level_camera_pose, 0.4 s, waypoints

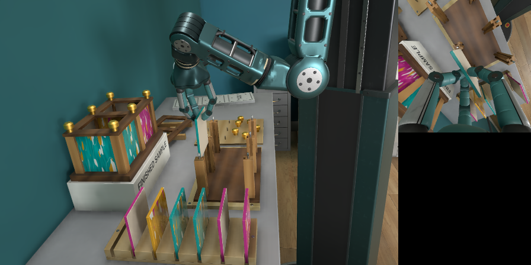R -37 306 804, 7 99 13, 31 11 -94, 2, tips 0 -7 150, 13 7 152, -5 3 151. Base. Camera 525, -4 40 91, 99 11 0
R491577451507599513531511406002t500500500i500500500m500500500 B500500500

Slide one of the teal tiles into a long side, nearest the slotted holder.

R490589450508598517531514406012t500515490i475485482m523486481
